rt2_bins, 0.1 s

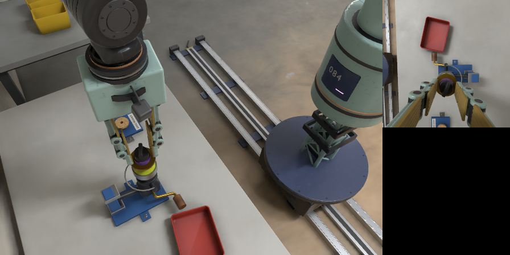R 849 64 1018, 0 0 -100, 99 -12 0, 43. Camera 924 438 1582, -28 -53 -80, -88 47 0

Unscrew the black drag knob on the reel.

0 128 128 128 128 128 115 193
